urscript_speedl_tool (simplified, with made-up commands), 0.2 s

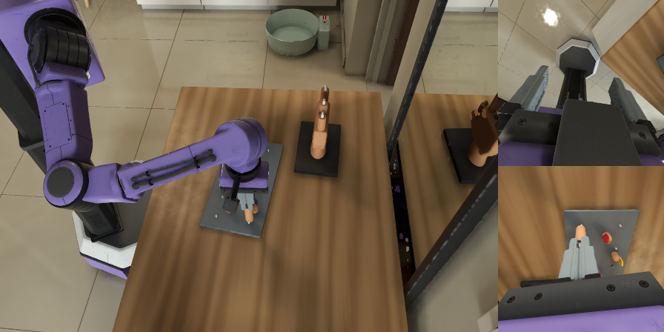R -48 776 469, 0 100 0, -100 0 7, 4. L -216 507 1098, 0 100 0, 40 0 -92, 94. Base. Camera 1716, -5 81 59, 100 6 0

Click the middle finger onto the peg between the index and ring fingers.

right: speedl(in_tool([-0.101, -0.072, -0.146, 0.00, 0.00, 0.07]), a=5)
right: rq_move(255)
left: speedl(in_tool([0.000, 0.000, 0.000, 0.00, 0.00, 0.00]), a=5)
left: rq_move(0)
set_base([0.000, 0.000, 0.00])
